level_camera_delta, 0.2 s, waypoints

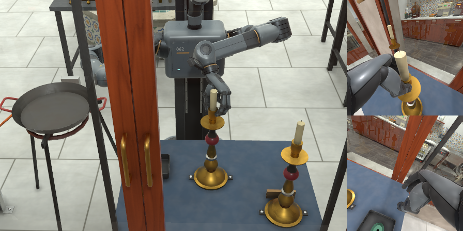R -163 1048 1240, 25 97 -4, -10 -1 -99, 40, tips 17 18 124, 26 75 125, 6 75 125, -13 41 67. L 118 963 1260, -27 88 -39, -82 0 57, 28, tips 16 -26 123, 26 -70 124, 6 -71 124, -13 -40 62. Base. Camera 1314, -2 61 79, 100 3 0

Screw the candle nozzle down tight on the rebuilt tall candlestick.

R499501499500500500500t500499500i500501500m500501500r500500499 L501500499500552500485t504470489i499518496m500517494r500500497 B500500500
